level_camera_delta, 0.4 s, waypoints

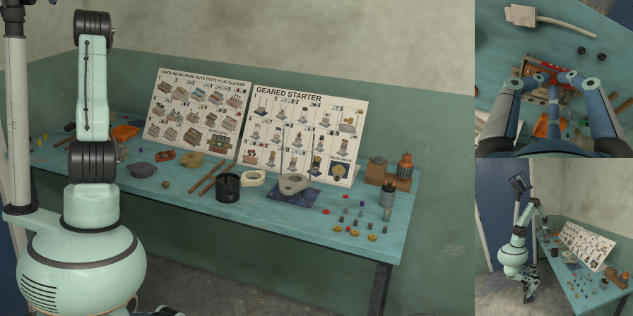R -501 732 1569, 1 100 0, -83 1 55, 16, tips 0 -16 146, 14 8 146, -14 7 146. Base. Camera 783, 1 44 90, 100 -1 0

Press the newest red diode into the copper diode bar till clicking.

R500484502500500499502t500500500i501501500m499501500
